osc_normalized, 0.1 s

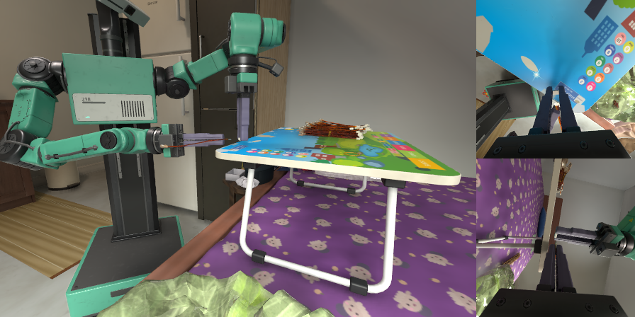R 447 258 755, 51 86 5, -10 0 100, 2. L 457 316 765, 0 0 -100, 100 -5 0, 12. Camera 962 119 835, -91 33 -23, 34 94 0

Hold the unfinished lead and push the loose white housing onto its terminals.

[0.000, 0.000, 0.000, 0.004, -0.002, 0.000, 1.00, -0.001, 0.001, -0.002, 0.000, 0.000, 0.000, 1.00]
